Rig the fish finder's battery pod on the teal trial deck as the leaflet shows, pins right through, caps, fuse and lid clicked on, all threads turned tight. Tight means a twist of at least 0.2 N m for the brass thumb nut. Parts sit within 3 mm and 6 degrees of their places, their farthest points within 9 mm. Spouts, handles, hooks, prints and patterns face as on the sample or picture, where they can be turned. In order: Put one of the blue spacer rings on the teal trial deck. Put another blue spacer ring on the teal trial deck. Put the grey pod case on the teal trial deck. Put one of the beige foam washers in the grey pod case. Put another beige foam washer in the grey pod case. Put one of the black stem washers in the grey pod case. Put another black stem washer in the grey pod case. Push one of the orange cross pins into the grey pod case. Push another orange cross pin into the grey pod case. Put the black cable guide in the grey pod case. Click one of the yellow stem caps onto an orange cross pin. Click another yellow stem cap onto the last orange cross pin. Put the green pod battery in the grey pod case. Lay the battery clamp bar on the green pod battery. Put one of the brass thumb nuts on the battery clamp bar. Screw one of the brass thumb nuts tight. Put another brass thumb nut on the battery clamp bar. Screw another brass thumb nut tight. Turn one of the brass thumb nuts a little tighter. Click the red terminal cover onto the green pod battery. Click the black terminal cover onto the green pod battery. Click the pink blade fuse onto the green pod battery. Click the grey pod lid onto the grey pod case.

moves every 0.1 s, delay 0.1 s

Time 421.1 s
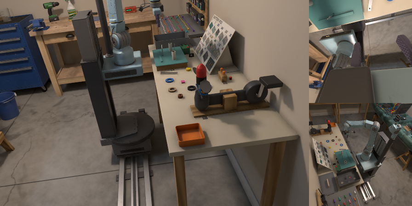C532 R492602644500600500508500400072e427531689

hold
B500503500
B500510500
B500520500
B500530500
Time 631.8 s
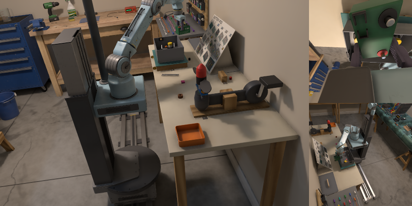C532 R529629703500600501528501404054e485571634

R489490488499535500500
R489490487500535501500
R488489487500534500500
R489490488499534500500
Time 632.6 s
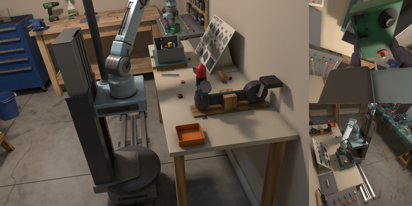C532 R518622693501600501429501430054e472556626

R490510490500535501500
R493518492499533500500
R496525495499529500500
R498536498500518501500
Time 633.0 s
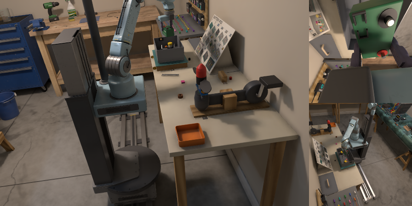C532 R514626688501600501403501475054e466552625

R499543499500506501500
R500547499
R499544499499500500500
R499534499e509511509
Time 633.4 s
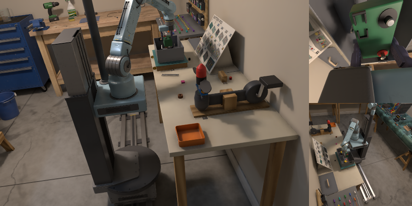C532 R514645688501600501400501491054e467557630

R500522500
R501509500
R499502500
hold
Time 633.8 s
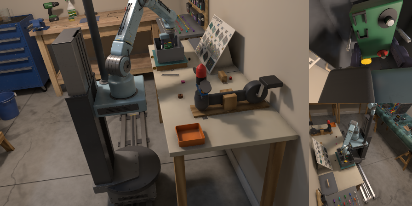C532 R514656688501600500400501491054e470560633

hold
R500503499500500501500
R500507499
R500508499499500501500
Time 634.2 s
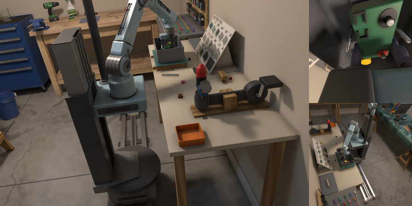C532 R513656687501600500400501491054e470561633

R500506500
R500506500
hold
hold
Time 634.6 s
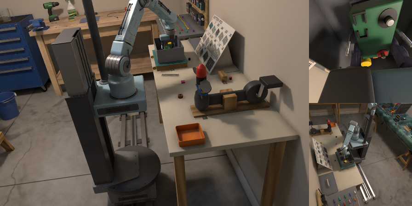C532 R513658687500600501400500491054e471561634

R500503500
R500499500
R500496499
R500494499
hold
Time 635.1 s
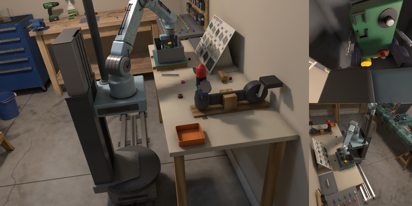C532 R513657687500600499400500491054e471561634

R500497500
hold
hold
R500502500
R500506500
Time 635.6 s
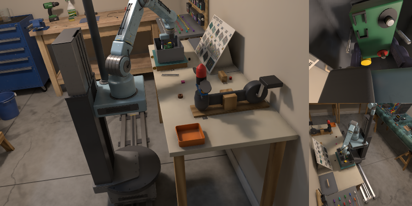C532 R514656687500600499400500491054e470561634

R499507500
R499506500
hold
hold
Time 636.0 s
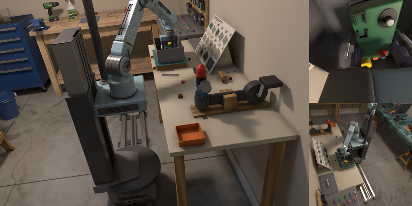C532 R513659687500600500400500491054e471562635

hold
R500500499500500500510
R500500500500500500506
hold
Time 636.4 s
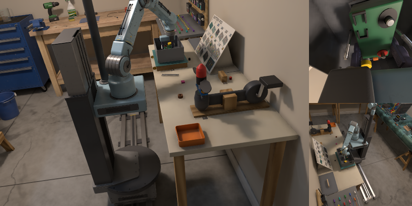C532 R513660687500600500400500491056e471562635

R500501500
hold
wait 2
R501500500
R502498500
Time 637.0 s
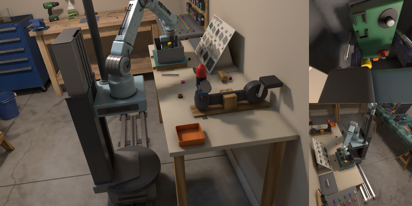C532 R513660687500600499400500491060e471562635

R501491500
R500481500
R500472500
R500465498500499500500
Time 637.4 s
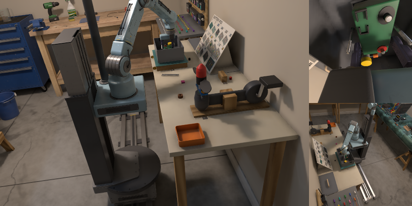C532 R514655687500600499400500491060e470560633

R499463491501494500500
R497466481501489500468
R496476467502483501500
R494487457503477501500
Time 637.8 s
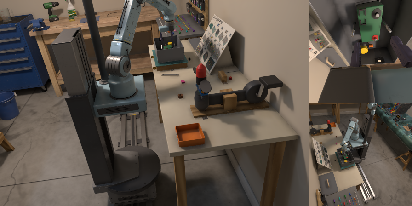C532 R513640683500600501402500482060e467553625

R493497451504474501500
R492504450503473502500
R493507451503474503500
R493508452503474503500
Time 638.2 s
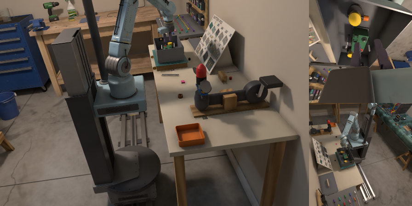C532 R510638662497600505415500447028e465543608

R492510450502474503500
R492512451502474503500
R493517454502474503500
R494524457501474503500
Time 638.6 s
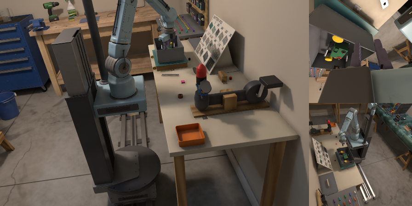C532 R506642641490599507442500418028e465538595

R495535468501478503500
R496544478501484503500
R499546489500492501500
R500543497
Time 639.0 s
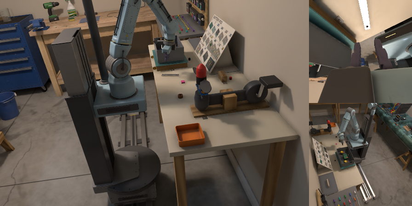C532 R503657626483598505472500404028e473541593

R500534500
R500522500500500500500
R499511500
hold
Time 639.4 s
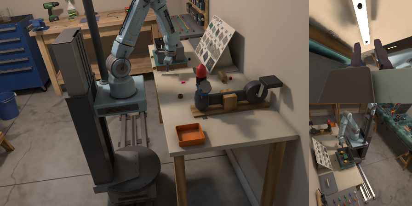C532 R503672625483598505474500403028e484548599

hold
hold
R501508500
R501516499499499500500
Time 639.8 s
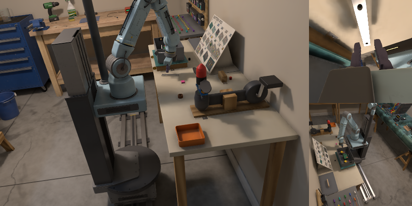C532 R503673625483598505474500403028e485549599

R501518499
R500514500
R500508500
R500503500
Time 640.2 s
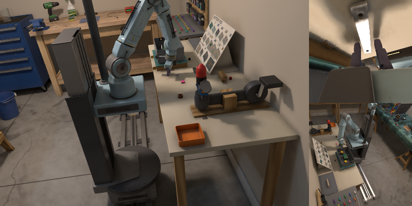C532 R503679625483598504475499403028e490553602

hold
R500500500500500500471
R500500500
hold
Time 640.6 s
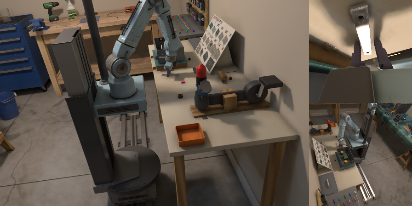C532 R503680625483599504475499403027e491553603

hold
hold
hold
hold
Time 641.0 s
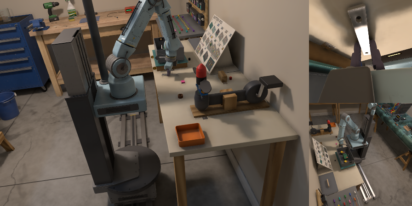C532 R503680625483599504475499403018e491553603

hold
R500490500
R500478500
R500465500
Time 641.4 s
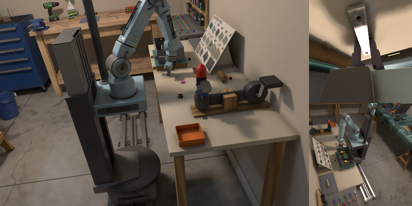C532 R503679625483598504475499403018e489552602

R500455501
R500451503500499500500
R500451508500498500500
R500454520500495500500
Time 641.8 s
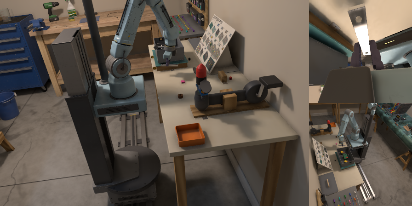C532 R503660626483599504475499403018e475542595

R500461532500493501500
R500472542500492501500
R499479548500492500500
R499483550500492500500
